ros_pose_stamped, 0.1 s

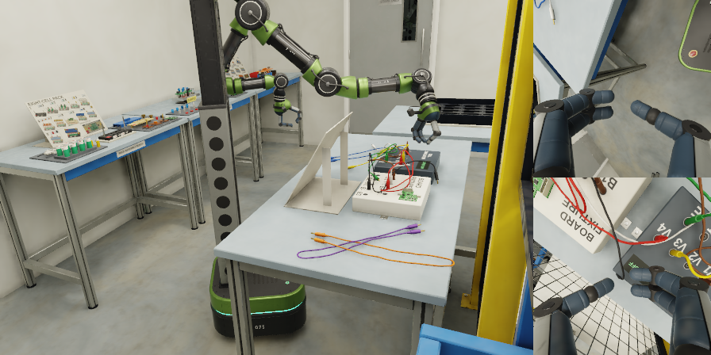R 679 -408 1016, -12 -13 -98, -27 96 -10, 19, tips 0 -18 129, 12 18 131, -12 17 130. L 257 219 966, 54 0 -84, -84 0 -54, 20, tips 0 19 130, 12 -18 131, -12 -18 131. Base. Camera 74 -1888 1505, 1 93 -36, 100 -3 -7
right_pose: {position: {x: 0.6789, y: -0.4078, z: 1.0156}, orientation: {x: 0.132, y: -0.987, z: 0.058, w: 0.069}}
right_gripper: {position: 0.0190}
right_thumb: {thumb_x: 0.0000, thumb_y: -0.0185, thumb_z: 0.1294}
right_index: {index_x: 0.0115, index_y: 0.0177, index_z: 0.1311}
right_middle: {middle_x: -0.0115, middle_y: 0.0175, middle_z: 0.1302}
left_pose: {position: {x: 0.2574, y: 0.2190, z: 0.9658}, orientation: {x: -0.677, y: 0.681, z: -0.199, w: 0.197}}
left_gripper: {position: 0.0200}
left_thumb: {thumb_x: 0.0000, thumb_y: 0.0191, thumb_z: 0.1297}
left_index: {index_x: 0.0115, index_y: -0.0178, index_z: 0.1307}
left_middle: {middle_x: -0.0115, middle_y: -0.0180, middle_z: 0.1306}
base: {forward: 0.0000, left: 0.0000, turn_left: 0.000}

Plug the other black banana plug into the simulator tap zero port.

right_pose: {position: {x: 0.6744, y: -0.4134, z: 0.9938}, orientation: {x: 0.185, y: -0.972, z: 0.083, w: 0.120}}
right_gripper: {position: 0.0191}
right_thumb: {thumb_x: 0.0000, thumb_y: -0.0182, thumb_z: 0.1294}
right_index: {index_x: 0.0115, index_y: 0.0179, index_z: 0.1313}
right_middle: {middle_x: -0.0115, middle_y: 0.0175, middle_z: 0.1301}
left_pose: {position: {x: 0.2571, y: 0.2191, z: 0.9658}, orientation: {x: -0.677, y: 0.680, z: -0.199, w: 0.197}}
left_gripper: {position: 0.0198}
left_thumb: {thumb_x: 0.0000, thumb_y: 0.0199, thumb_z: 0.1299}
left_index: {index_x: 0.0115, index_y: -0.0182, index_z: 0.1312}
left_middle: {middle_x: -0.0115, middle_y: -0.0179, middle_z: 0.1307}
base: {forward: 0.0001, left: 0.0002, turn_left: 0.000}
